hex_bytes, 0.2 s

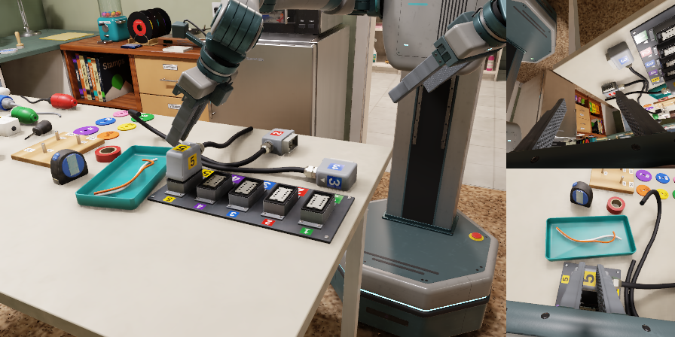R -162 317 811, -51 82 25, 45 0 90, 20. L 291 236 801, -41 70 58, -82 1 -58, 90. Camera 436, -2 44 90, 100 4 0

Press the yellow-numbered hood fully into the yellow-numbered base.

7B67F784A7F97FA7FED7A8027F77F27FE8007FE4BB
